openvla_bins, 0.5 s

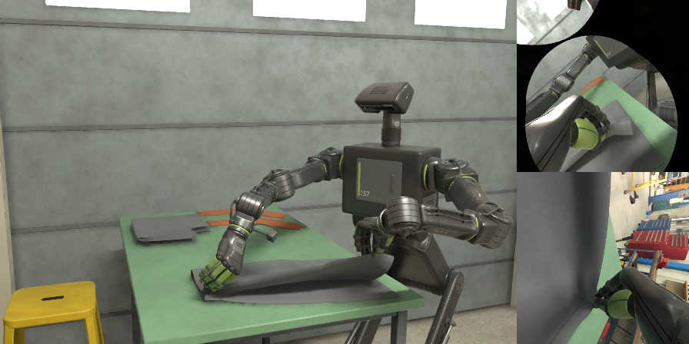R -117 282 1221, -67 72 17, 23 42 -88, 0, tips 18 44 125, 22 56 127, 4 48 126, -12 47 122, -27 49 109. L 298 207 1243, -7 86 50, 17 50 -85, 0, tips 17 -47 122, 22 -59 126, 3 -55 124, -12 -51 122, -27 -53 109. Base. Camera 1329, 0 -99 -16

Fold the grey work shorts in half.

128 130 128 132 128 130 0 128 128 128 128 128 128 128 128 128 128 128 128 128 128 128 131 148 122 148 123 131 0 128 128 128 128 128 128 128 128 128 128 128 128 128 128 128 128 128 128
